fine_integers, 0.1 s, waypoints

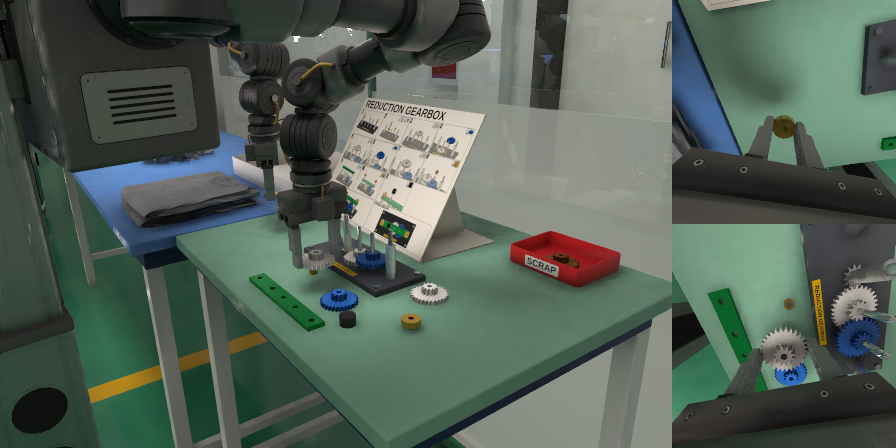R 337 -59 858, 0 1 -100, 100 -9 0, 62. L 422 234 893, 0 0 -100, -49 -87 0, 28. Base. Camera -143 -775 1220, 56 76 -33, 80 -60 -5
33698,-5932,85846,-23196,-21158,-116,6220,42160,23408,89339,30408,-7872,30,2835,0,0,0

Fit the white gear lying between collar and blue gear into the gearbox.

39228,-5183,91729,-23204,-21158,-57,5235,42156,23377,89349,30398,-7946,64,0,18,0,3
